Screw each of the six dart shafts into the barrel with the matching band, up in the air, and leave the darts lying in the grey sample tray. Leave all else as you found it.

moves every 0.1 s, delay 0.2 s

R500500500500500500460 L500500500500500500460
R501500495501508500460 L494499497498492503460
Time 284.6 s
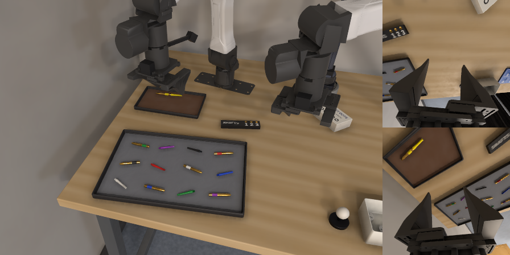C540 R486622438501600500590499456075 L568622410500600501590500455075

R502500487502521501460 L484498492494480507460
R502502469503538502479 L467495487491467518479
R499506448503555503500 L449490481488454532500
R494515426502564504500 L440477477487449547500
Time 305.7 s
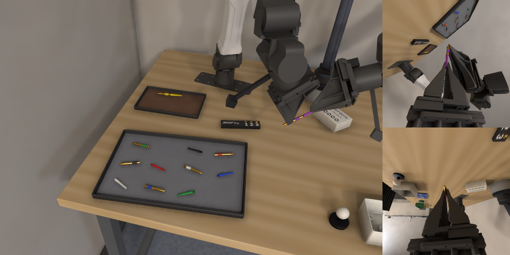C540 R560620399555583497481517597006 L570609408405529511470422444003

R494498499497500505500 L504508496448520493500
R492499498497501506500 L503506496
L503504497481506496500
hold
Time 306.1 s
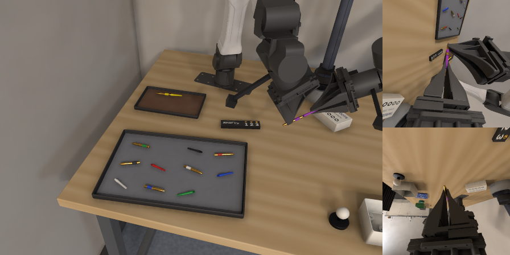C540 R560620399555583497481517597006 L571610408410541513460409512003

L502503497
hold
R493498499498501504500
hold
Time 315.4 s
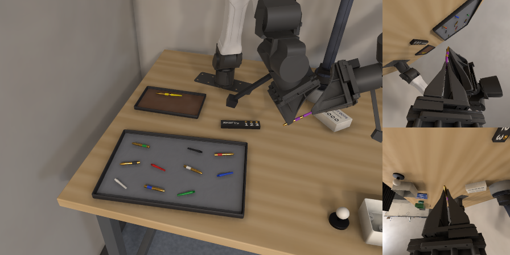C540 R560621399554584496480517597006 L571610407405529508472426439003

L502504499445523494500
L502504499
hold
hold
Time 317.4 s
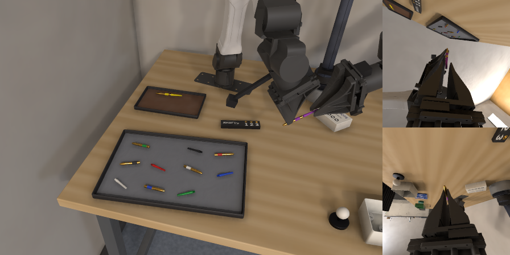C540 R560621399554584496480517597006 L571609407405524481526530408016

L502502492597451519500
L502503493593454518500
L502504495576464514500
L502503498555475509484
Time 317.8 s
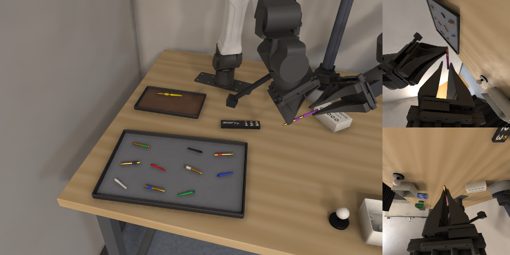C540 R560621399554584496480517597006 L570609407411532466542586471016

L502502499536485506500
L501501500517493503500
L499496499490504499500
L497493499463515495500
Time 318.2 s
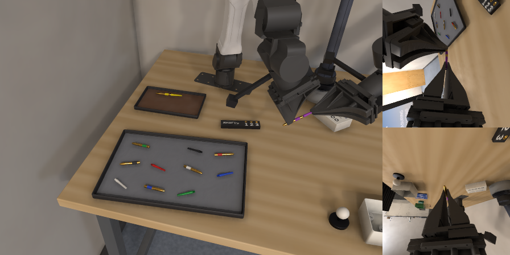C540 R560621399554584496480517597006 L571609406416542465533590529004

L497492500440525491500
L497491502423534488500
L497491503413539486500
L497491503407543486500
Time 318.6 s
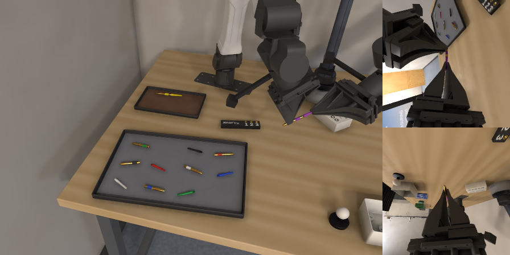C540 R560621399554584496480517597006 L571609406416541464535591523003

L498492503403546486500
R501496500 L498493504401548487500
L498494504399549487500
L499496505399551488500
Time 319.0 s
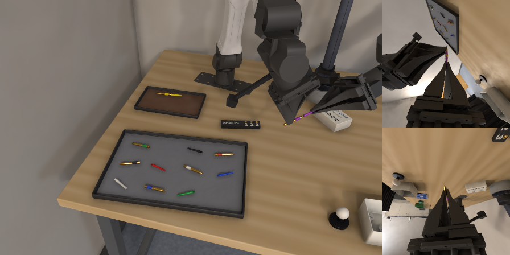C540 R560621399555584497480517597006 L570609407410529468542577451003

L500500505399552488500
L501504504400553488500
L502506504401552489500
L502506504401551491500
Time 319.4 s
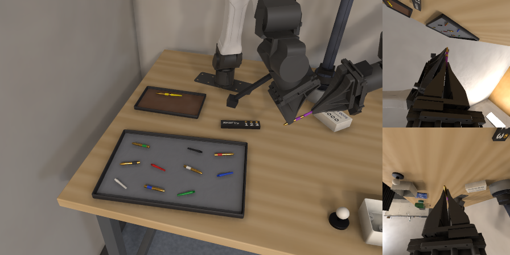C540 R560620399555583497480517597006 L571609407404522486517512402003

L502506504402549491500
L502507503403548492500
L503506501403546492500
L503506499406542492500
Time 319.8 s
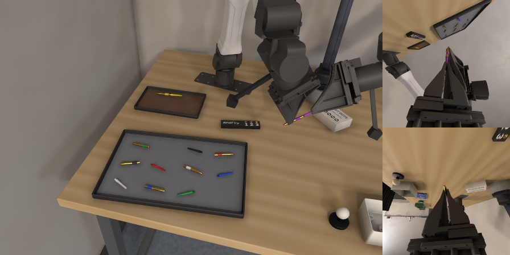C540 R560621399555584497480517597006 L571609408404527505479439424003

L503505498423533493500
L503504497444523494500
L503504498464514495500
hold
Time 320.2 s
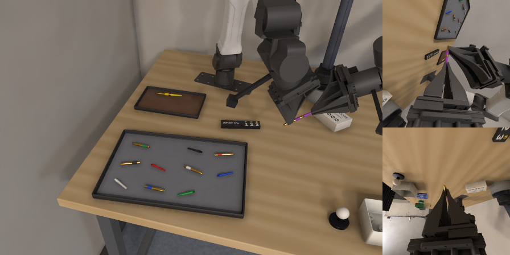C540 R560621399554584496480517597006 L571610407408537512461409487003

hold
L500499501516494500513
L498496503540485503500
L498495503563476505500
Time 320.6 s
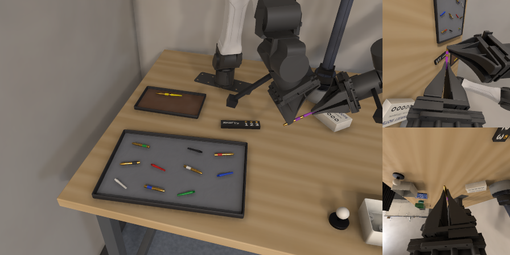C540 R560621399555584496480517597006 L571610407411544510460412526003

L497492504578468507500
L496488504588463510500
L496487505593460511500
L496487504596457512500
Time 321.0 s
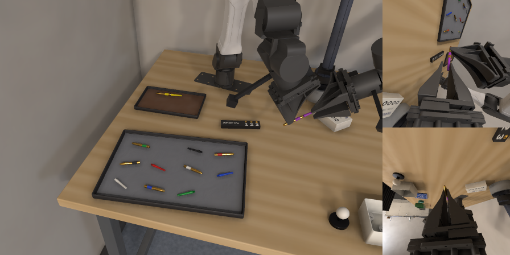C540 R560621399555584496480517597006 L571611407409541511459409493016

L496487503598455512500
L496487501599453514500
L497488499599451514500
L498492498599449515500
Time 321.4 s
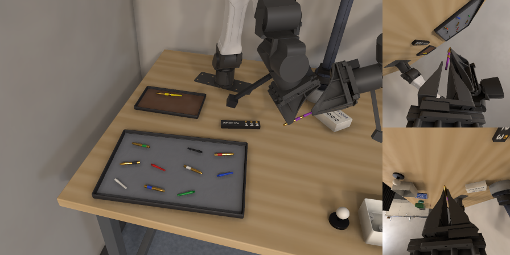C540 R560621399555584496480517597006 L571610407404528505478439424016

L499496497600447514500
L499497495599447516500
L499498493599447517500
L500499493598448518500
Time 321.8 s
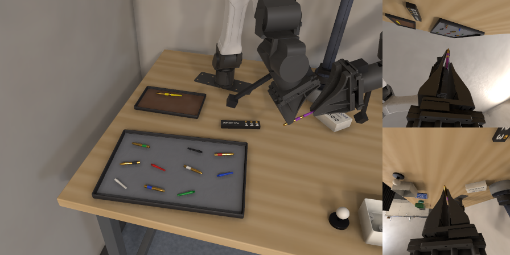C540 R560621399555584496480517597006 L571610408404524486517511402016

L501502492598449518500
L502503492597451518500
L503504493593454518500
L503503495576464514500
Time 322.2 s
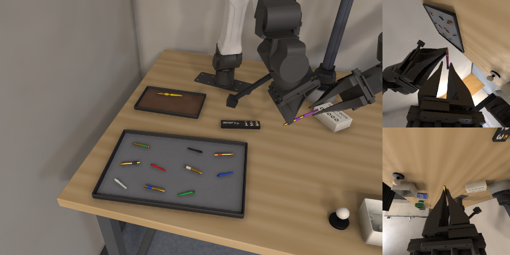C540 R560621399555584496480517597006 L570609407410529469542577451016

L502503498555475510484
L502502499
L501501500517492503500
L500497500490503499500
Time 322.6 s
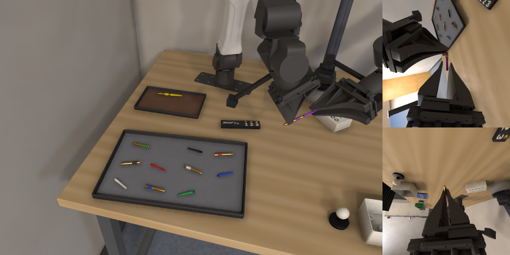C540 R560621399555584496480517597006 L570609407416541465534591524009

L498494499463514495500
L497492500440525491500
L497492501423533488500
L497492502413539486500
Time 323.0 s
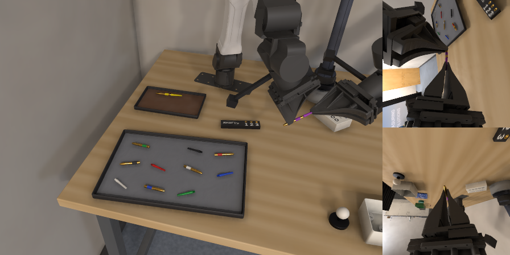C540 R560620399555584496480517596006 L570609407416543465531589533003

L498492503406543486500
L498492503403546486500
L498493503401548487500
L498494504400550488500
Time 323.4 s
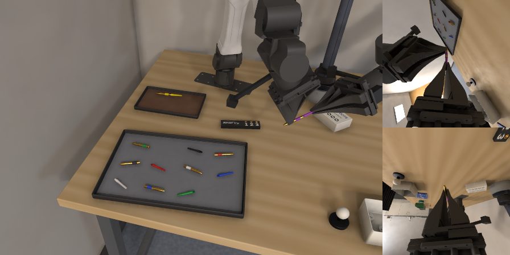C540 R560620399555584496480517596006 L570609407412532466543585470003

L499496504399551489500
L499499505400553489500
L500503506400554489500
L500505506401553490500
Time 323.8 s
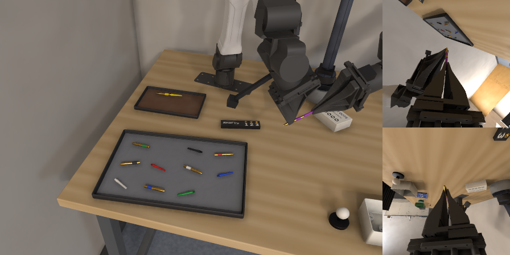C540 R560620399555583496480517596006 L571609407405524480527531409003

L500505507402552491500
L501506506403551491500
L501506505403549492500
L502506503403547492500
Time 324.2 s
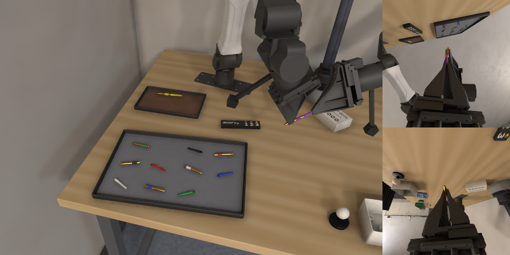C540 R560620399555583496480517596006 L571609407403524498493463407003

L502506501406544492500
L503506500423534492500
L503506499
L503505500464515495500
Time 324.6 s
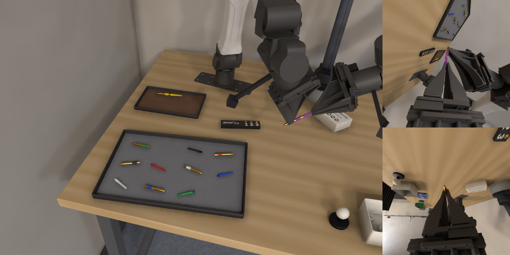C540 R560620399555584496480517596006 L571610407407536511463410477003

hold
hold
L500501502516495500513
L498498504540486503500
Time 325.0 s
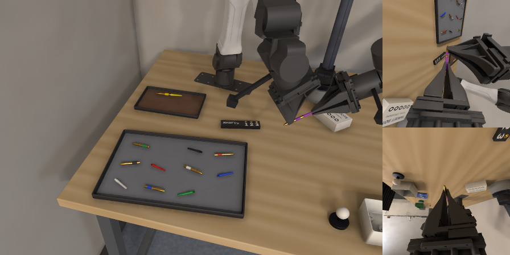C540 R560620399555584496480517596006 L571610407410543510460412524003

L498496504563476505500
L497494505579468507500
L496491505588463509500
L496489505594460510500
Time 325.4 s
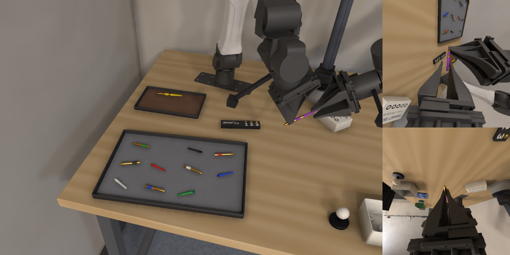C540 R560620399555584496480517596006 L571611406410543510458410510016

L496489504596457511500
L496488503598455512500
L496488501599452514500
L496488499600450515500
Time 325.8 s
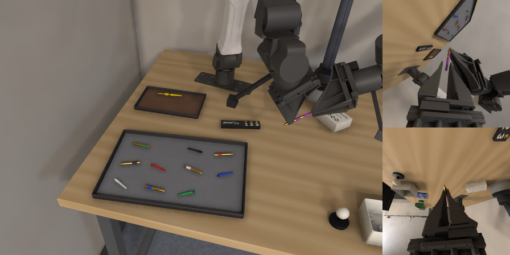C540 R560620399555584496480517596006 L571611407405531507471426439016

L497492498600448515500
L499496497600447515500
L499498496599447516500
L499498494598447518500
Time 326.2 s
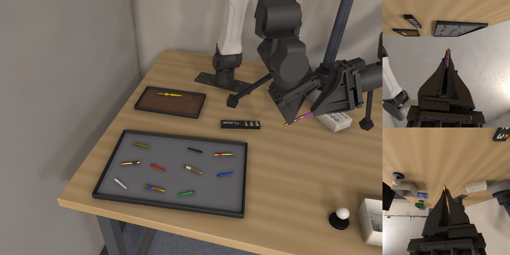C540 R560620399555584496480517596006 L571610408403524491507491401016

L500500493597448518500
L501502493597449519500
L502504492597451519500
L503505493593454518500
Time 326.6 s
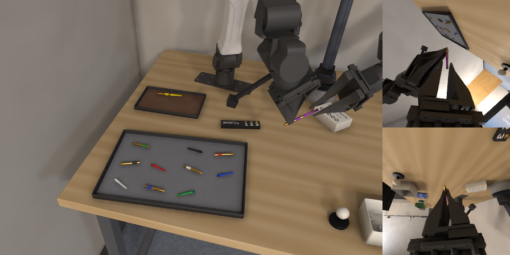C540 R560620399555584496480517596006 L570609407408527472539564434016

L503505496576464514500
L503505499556475509484
hold
L501502500517493503500
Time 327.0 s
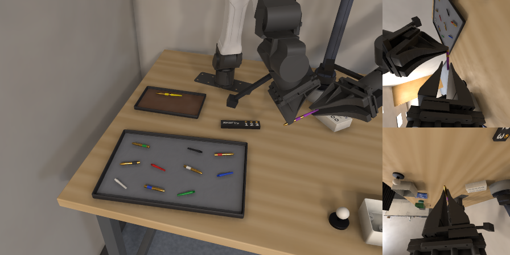C540 R560620399555584496480517596006 L570609407414537464539592501016

L499498499490504499500
L498494498463515495500
L497493500440525490500
L497493502424534487500
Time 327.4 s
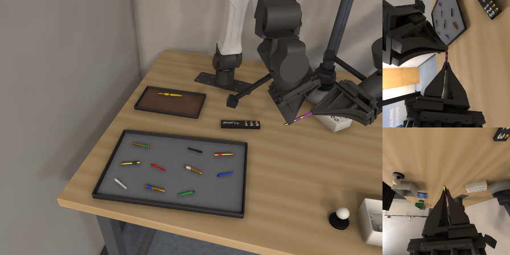C540 R560620399555583496480517596006 L571609406417543465530588538003

L498493503413539486500
L498493503407543485500
L499493503403546485500
L499494503401548486500
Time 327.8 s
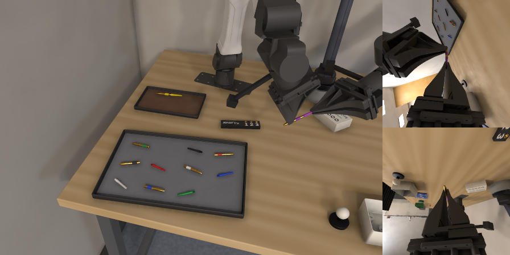C540 R560620399555584496480517596006 L570609406413535465541591489003

L499495503400550487500
L499497504399551488500
L500501505400552488500
L501505506400553488500
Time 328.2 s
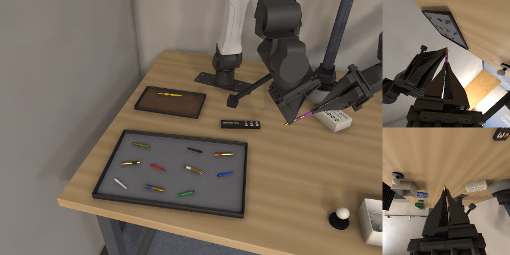C540 R561620399555583497480517596006 L570609407406525475534549420003

L502507505401552489500
L502507505402551490500
L502508504402550491500
L502508503402548492500
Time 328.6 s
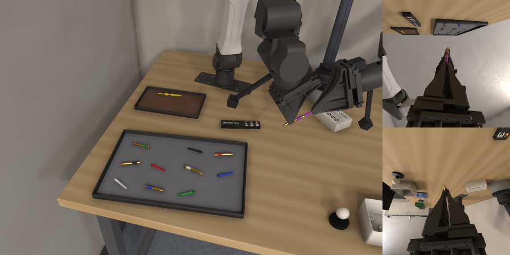C540 R561620399556583497480517596006 L571609407403523493503482402003

L503508501402546491500
L504508499406543491500
L504507498423533492500
L504506497444523493500
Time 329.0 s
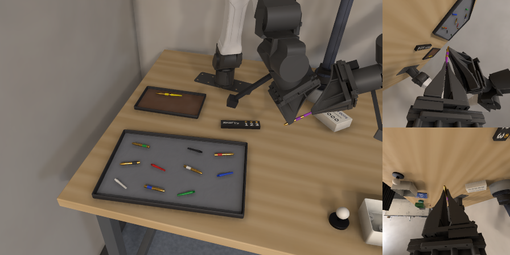C540 R560620399555583496480517596006 L571610407406532510466416457003

hold
hold
L501501501510496500513
L499498503537486503500
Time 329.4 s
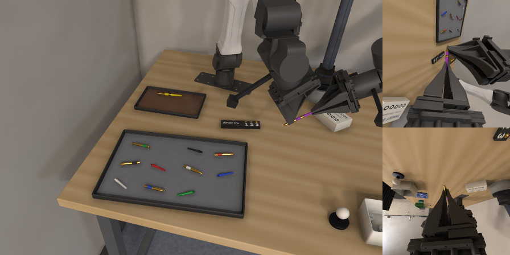C540 R560620399555583496480517596006 L571610407410542511460410515003

L498495503561476505500
L497493503578468507500
L496490504588463509500
L496489505593460511500
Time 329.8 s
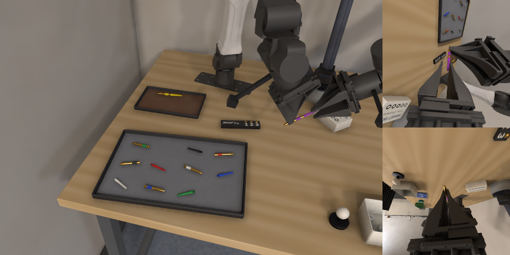C540 R560620399555583496480517596006 L571611406410543510458410509016

L496488505596458512500
L496487504597455513500
L496487501599453514500
L497489500600451515500
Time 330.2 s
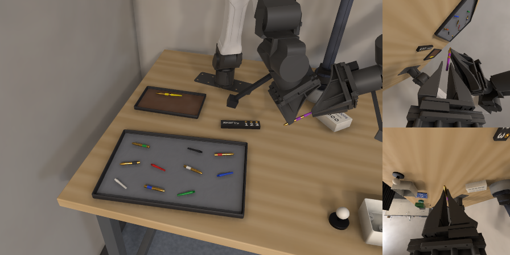C540 R560620399555583496480517596006 L571611407405531507471426439016

L498493498600449515500
L500497496600447514500
L500499495599447515500
L500500493598447517500
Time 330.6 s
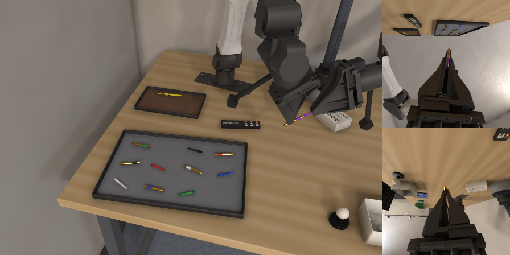C540 R560620399555583496480517596006 L571609408403524492507491401016

L501501493598448517500
L501502492597449518500
L503504492597451519500
L503504493593454518500
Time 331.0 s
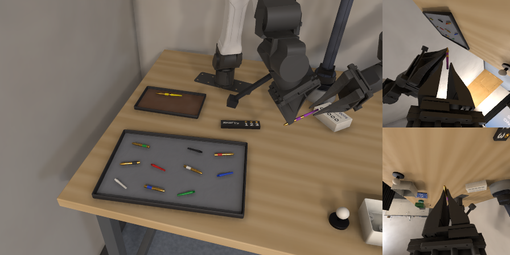C540 R560620399555583496480517596006 L570609407408527472539564433016

L503504496576464514500
L503505499556475510484
L502504500
L502503500518492502500
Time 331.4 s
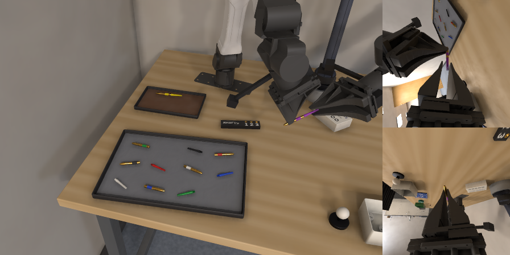C540 R560620399555583496480517596006 L570609407415538465537592510016

L500499499490503499500
L498495498463514494500
L498494499440525490500
L498494501423534487500
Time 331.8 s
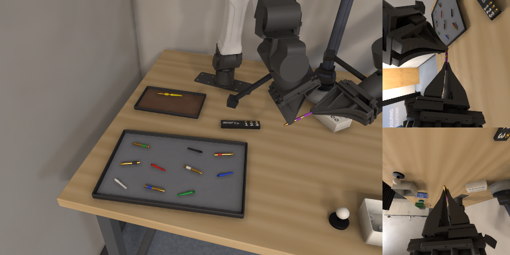C540 R560620399555583496480518596006 L570609406417543466530588538003

L498494502413539486500
L498494503407543485500
L498494503403546486500
L499494504401548486500
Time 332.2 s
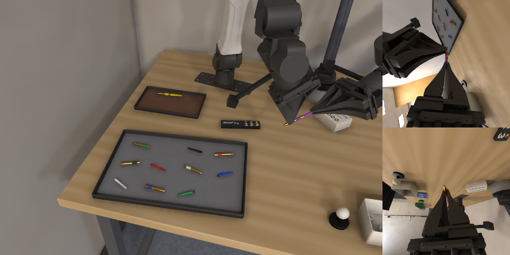C540 R560620399555583496480518596006 L570609407413535465541591490003

L499495504400550487500
L499497505399551488500
L500500505400552488500
L501504505401553488500
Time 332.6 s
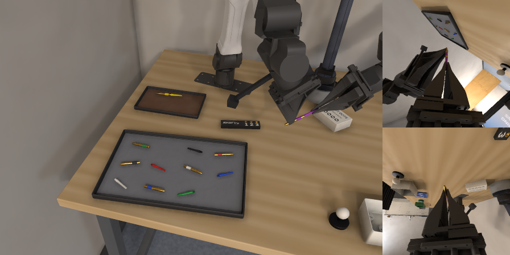C540 R561620399556583496480518596006 L571609407406525475534549420003

L502506505401553489500
L502507505402552490500
L502507505402551491500
L502507505403549492500
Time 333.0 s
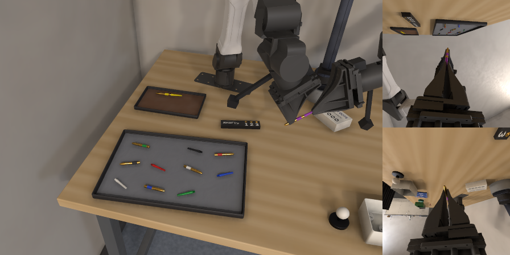C540 R561620399556583496480518596006 L571609407403523495498473404003

L502507503403547491500
L503507502406544491500
L503507500423534492500
L503506499444524493500
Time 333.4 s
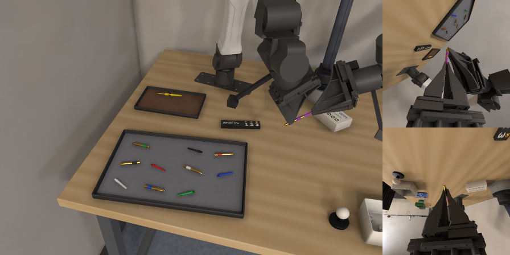C540 R561620399555583496480518596006 L571610407405531508469421448003

hold
hold
L501501502511497499513
L499498504537486503500
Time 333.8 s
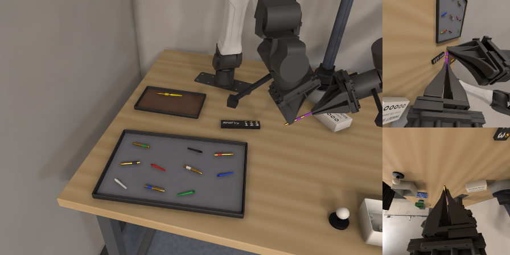C540 R561620399555583496480518596006 L571610407410542510460410515003

L498496504561476505500
L497494504578468507500
L496490505588463510500
L496489505593460511500
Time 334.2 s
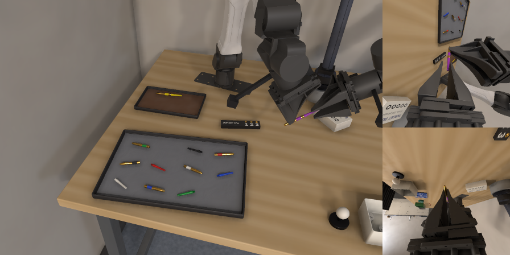C540 R561620399555583496480518596006 L571611406410543510458410509016

L496488505596458512500
L497488503598455513500
L497488501599453514500
L497488500600451515500
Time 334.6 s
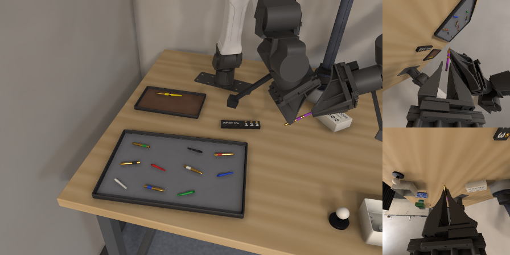C540 R561620399555583496480518596006 L571611407405531507471426439016

L498492498600449515500
L499496497600447515500
L499497495599447516500
L499498494598447518500
